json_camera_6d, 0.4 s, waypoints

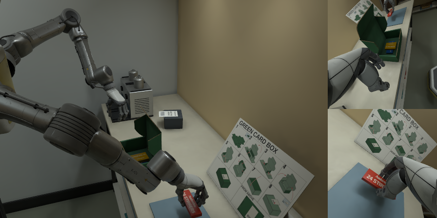R 97 340 1012, 2 90 43, 95 -16 29, 35, tips 14 24 134, 25 75 135, 6 75 135, -11 75 132. L -260 41 1455, -16 89 41, -87 -33 37, 52, tips 13 -17 134, 25 -85 135, 6 -85 135, -12 -85 132. Base. Camera 1651, -1 -90 -43
{"right": {"position": [0.097, 0.340, 1.012], "rotation": [-0.325, -0.404, 0.855, 0.946, -0.155, 0.286], "gripper": 0.035, "thumb": [0.014, 0.024, 0.134], "index": [0.025, 0.075, 0.135], "middle": [0.006, 0.075, 0.135], "ring": [-0.011, 0.075, 0.132]}, "left": {"position": [-0.260, 0.041, 1.455], "rotation": [-0.469, 0.299, -0.831, -0.868, -0.332, 0.370], "gripper": 0.052, "thumb": [0.013, -0.017, 0.134], "index": [0.025, -0.085, 0.135], "middle": [0.006, -0.085, 0.135], "ring": [-0.012, -0.085, 0.132]}, "base": [0.000, 0.000, 0.000]}

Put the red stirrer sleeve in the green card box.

{"right": {"position": [0.012, 0.301, 1.058], "rotation": [-0.344, -0.405, 0.847, 0.939, -0.157, 0.306], "gripper": 0.020, "thumb": [0.016, 0.039, 0.131], "index": [0.024, 0.066, 0.133], "middle": [0.006, 0.071, 0.134], "ring": [-0.011, 0.073, 0.131]}, "left": {"position": [-0.260, 0.042, 1.455], "rotation": [-0.469, 0.299, -0.831, -0.868, -0.332, 0.370], "gripper": 0.052, "thumb": [0.013, -0.017, 0.134], "index": [0.025, -0.085, 0.135], "middle": [0.006, -0.085, 0.135], "ring": [-0.012, -0.085, 0.132]}, "base": [0.000, 0.000, 0.000]}
